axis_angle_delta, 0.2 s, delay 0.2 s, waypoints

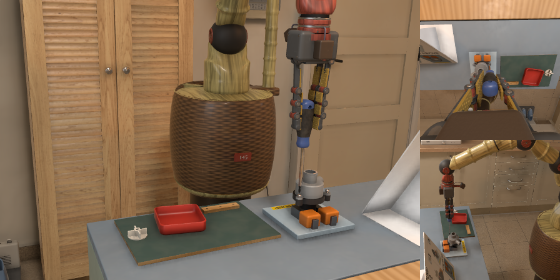R 701 -76 247, -3 0 -100, 10 -99 0, 30. Base. Camera 1520 -568 445, -91 32 -26, 32 95 2

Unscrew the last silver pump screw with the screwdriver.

position: -0.2 -0.3 0.0; rotation: 0.00 0.00 -1.00 54.8; gripper: 2.1
base: 0.1 -0.1 0.0
